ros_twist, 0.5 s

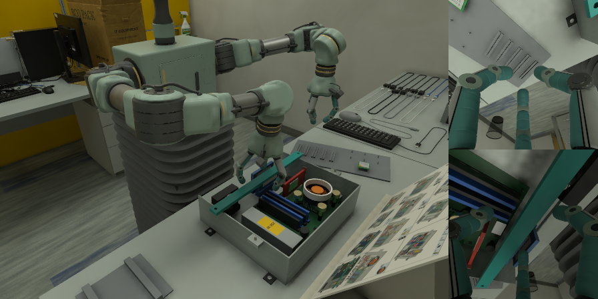R 424 4 103, -11 0 -99, -99 -2 11, 88, tips 0 -52 147, 45 26 147, -45 26 147. L 398 331 165, 0 0 -100, 0 -100 0, 33, tips 0 25 146, 21 -13 146, -21 -13 146. Base. Camera 840 -520 587, -63 59 -51, 69 72 -2

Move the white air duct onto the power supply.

right_twist: {linear: {x: 0.088, y: 0.066, z: 0.030}, angular: {x: 0.04, y: -0.08, z: 0.54}}
right_gripper: {position: 0.088}
right_thumb: {thumb_x: 0.000, thumb_y: 0.000, thumb_z: 0.000}
right_index: {index_x: 0.000, index_y: 0.000, index_z: 0.000}
right_middle: {middle_x: 0.000, middle_y: 0.000, middle_z: 0.000}
left_twist: {linear: {x: 0.000, y: 0.000, z: 0.000}, angular: {x: 0.00, y: 0.00, z: 0.00}}
left_gripper: {position: 0.034}
left_thumb: {thumb_x: 0.000, thumb_y: 0.000, thumb_z: 0.000}
left_index: {index_x: 0.000, index_y: 0.000, index_z: 0.000}
left_middle: {middle_x: 0.000, middle_y: 0.000, middle_z: 0.000}
cmd_vel: {linear: {x: 0.000, y: 0.000}, angular: {z: 0.000}}
